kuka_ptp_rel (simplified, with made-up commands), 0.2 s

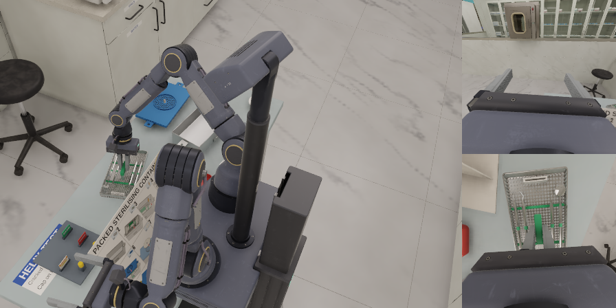R joints 5 53 5 91 -16 41 84, 495 -137 73, -8 24 -97, 95 30 0, 13. L joints 93 -22 -8 144 87 89 32, 249 415 418, 99 15 -7, 14 -98 -10, 110. Torso joints 571. Base. Camera -220 701 1421, 22 -61 -76, -91 -40 6

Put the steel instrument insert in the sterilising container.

R: PTP_REL {A1 2.87, A2 -3.16, A3 3.02, A4 -1.33, A5 -2.83, A6 8.33, A7 -12.74}
R: GRIP(0.2)
